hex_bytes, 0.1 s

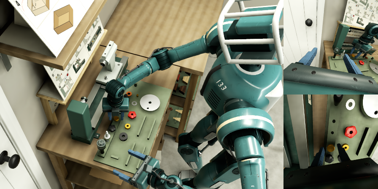R -66 1265 803, 0 100 0, 100 0 2, 42. L -21 1127 520, -81 26 52, 54 1 84, 86. Base. Camera 1324, 3 80 59, 100 -4 0

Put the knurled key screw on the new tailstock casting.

7FF8018058008008009ED800800800800800800382800800800
